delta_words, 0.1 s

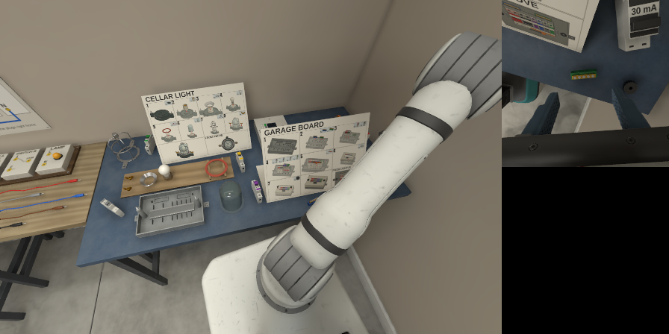R 503 649 451, -1 100 0, 81 0 59, 65. Base. Head -19 53. Camera 758, 0 80 60, 100 0 0

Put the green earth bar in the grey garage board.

R down 30 near 1 tipaway 0
